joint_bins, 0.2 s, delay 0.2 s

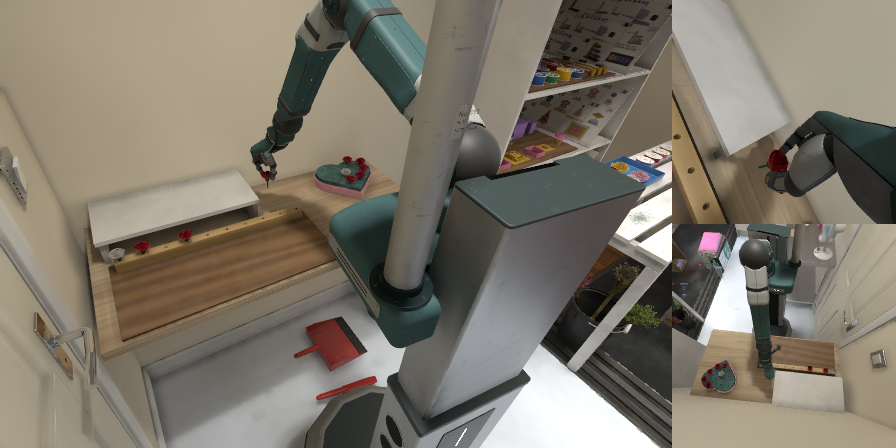R joints -16 51 100 -8 -14, 640 176 151, 6 -14 -99, 89 46 -1, 18, tips 15 24 124, 15 69 125, 7 44 69. Torso joints 833. Base. Camera -331 417 734, 70 -36 -61, -41 -91 6

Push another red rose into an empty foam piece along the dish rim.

146 134 113 138 128 37 128 128 128 128 128 128 128 128 128 128 128 128 128
